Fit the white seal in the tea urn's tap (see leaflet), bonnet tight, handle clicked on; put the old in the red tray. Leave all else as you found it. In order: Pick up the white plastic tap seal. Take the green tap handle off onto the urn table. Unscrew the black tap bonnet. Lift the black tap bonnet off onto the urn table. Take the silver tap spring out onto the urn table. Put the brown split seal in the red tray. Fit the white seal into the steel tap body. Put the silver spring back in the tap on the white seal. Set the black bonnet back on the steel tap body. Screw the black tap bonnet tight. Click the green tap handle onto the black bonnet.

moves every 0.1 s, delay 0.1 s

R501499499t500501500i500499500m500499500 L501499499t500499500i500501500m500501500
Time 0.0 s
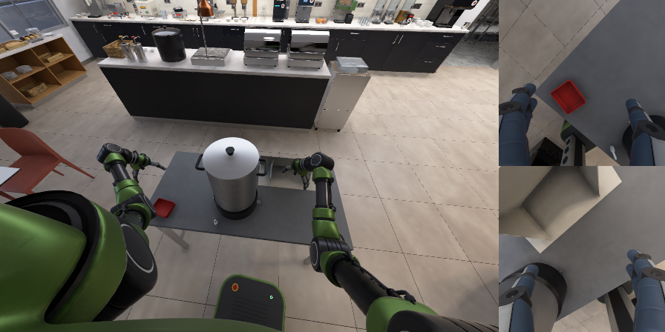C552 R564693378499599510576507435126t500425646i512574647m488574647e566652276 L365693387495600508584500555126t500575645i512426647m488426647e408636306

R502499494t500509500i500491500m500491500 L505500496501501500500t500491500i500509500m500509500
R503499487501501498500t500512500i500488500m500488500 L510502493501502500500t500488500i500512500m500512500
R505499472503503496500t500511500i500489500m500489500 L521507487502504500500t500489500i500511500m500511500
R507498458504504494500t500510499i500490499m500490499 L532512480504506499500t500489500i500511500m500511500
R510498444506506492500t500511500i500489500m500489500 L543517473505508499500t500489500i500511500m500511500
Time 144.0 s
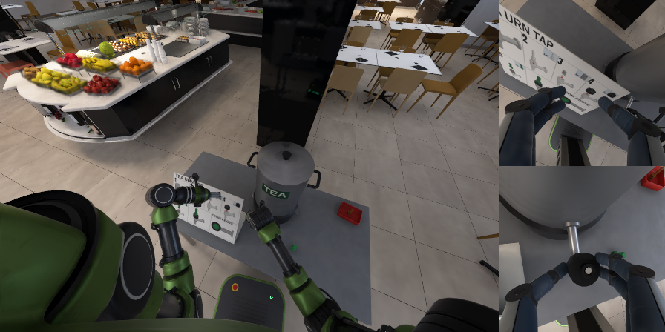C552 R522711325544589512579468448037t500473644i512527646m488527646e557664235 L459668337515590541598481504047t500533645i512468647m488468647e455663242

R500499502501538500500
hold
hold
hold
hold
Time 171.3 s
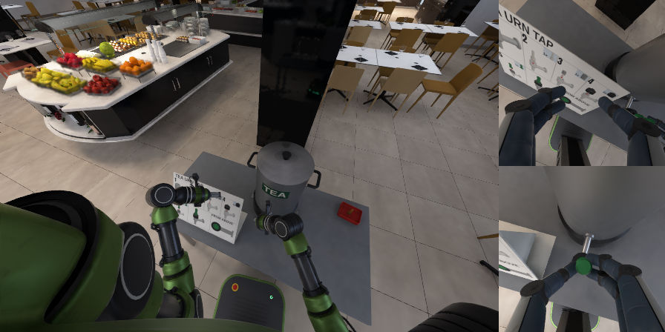C552 R522696323508590544600493495008t500488645i512514647m488511646e563663219 L459668337515590541598481504047t500533645i512468647m488468647e455663241

R500512499
R500510499
R500508499
Rt500517492i500482492m500486494
Rt500519491i500480491m500484493
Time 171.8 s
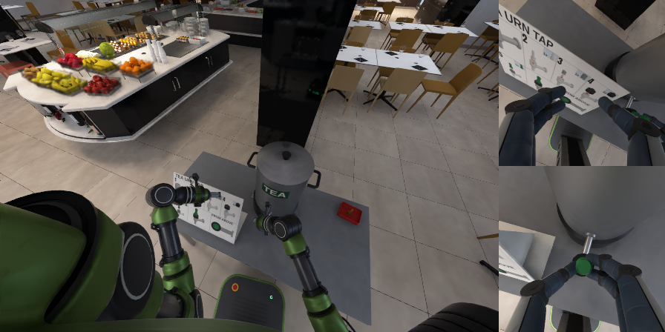C552 R522700324508589544600493495008t500488645i512514647m488511646e563663219 L459668338515590541598481504047t500533645i512468647m488468647e455663242

R500502499t500520490i500479491m500483493
R500499499
R500497499
R500495499
hold
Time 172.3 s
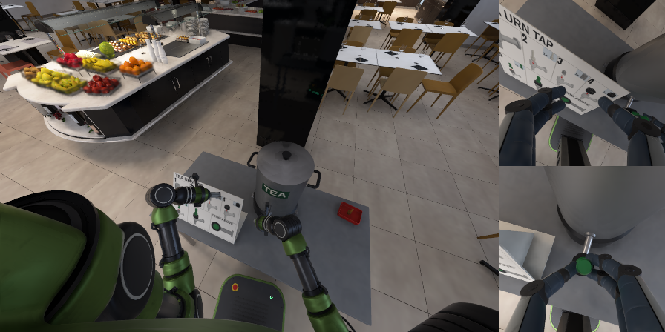C552 R522700324508590544600493495007t500488644i512514647m488511646e563663218 L459668337515590541598481504047t500533645i512468647m488468647e455663241

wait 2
R500498499t500510496i500489496m500491497
R500499499t500501500i500499500m500499500
Rt500499500i500501500m500502500
R500498499t500498500i500503500m500503500
R500494499t500497499i500503499m500504499
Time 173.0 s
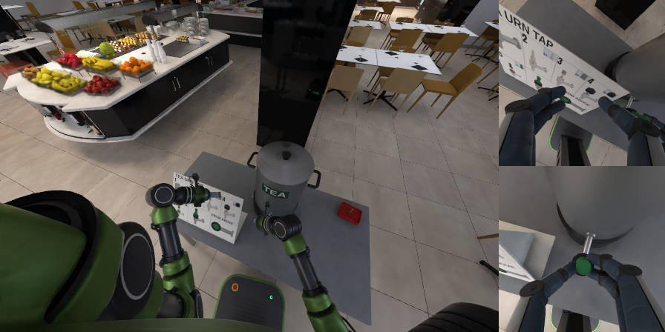C552 R522700324508589544600493495011t500486645i512516648m488513647e563663219 L459668338515590541598481504047t500533645i512468647m488468647e455663242

R501489499t500492500i500507499m500510500
R502482498t500482500i500515499m500519499
R505475496t500480501i500519500m500522500
R514472490i500514500m500515500
R526473484t500492500
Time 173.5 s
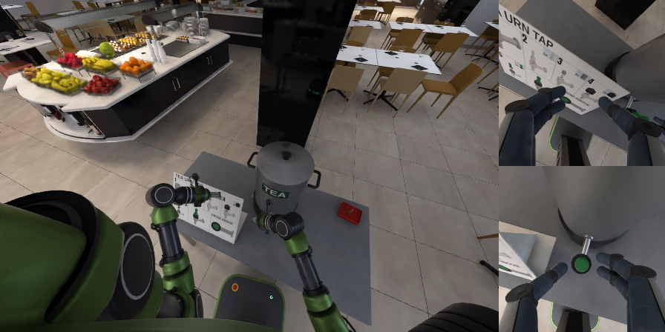C552 R523693323508589544600493495047t500468645i512532647m488532647e563663219 L459668337515590541598481504047t500533645i512468647m488468647e455663242

R541480476
R551488470500501501500
R555497467
R553504468
R542507474500500499500
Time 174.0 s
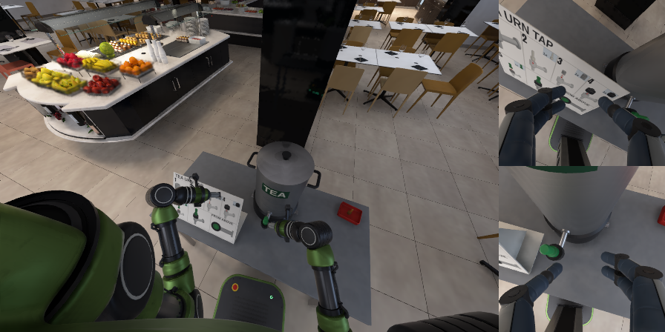C552 R541687313507589544600495495056t500463645i512536647m488536647e561661207 L459668337515590541598481504047t500533645i512468647m488468647e455663242

R530507482
R517505490
hold
hold
hold
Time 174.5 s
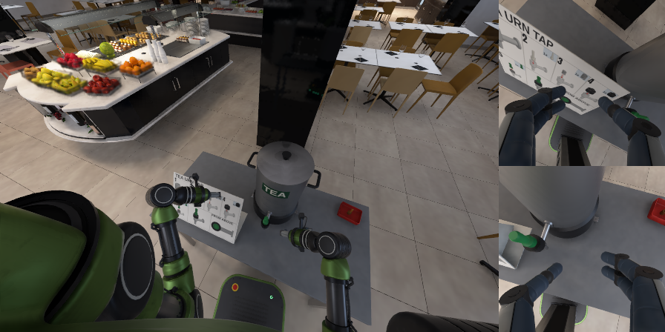C552 R551689307507589544600494495056t500463645i512536647m488536647e555658198 L459668338515590541598481504047t500533645i512468647m488468647e455663242

hold
hold
hold
hold
hold
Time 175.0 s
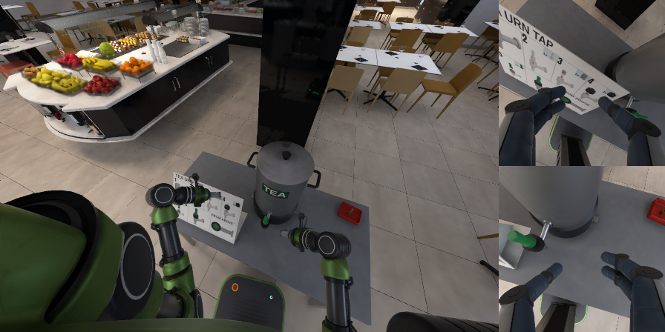C552 R551689307508589544600494495056t500463645i512536647m488536647e555658198 L459668338515590541598481504047t500533645i512468647m488468647e455663242

hold
hold
hold
hold
hold
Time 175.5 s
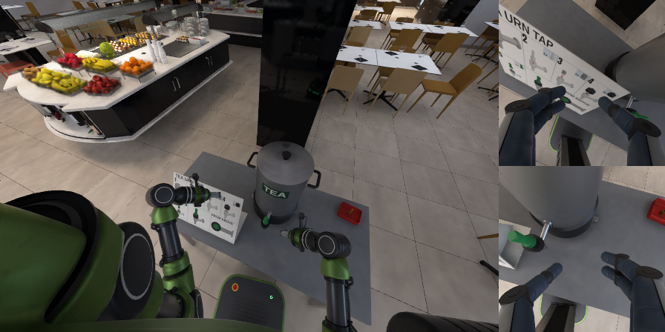C552 R551689307508589544600494495056t500463645i512536647m488536647e555658198 L459668337515590541598481504047t500533645i512468647m488468647e455663242

done
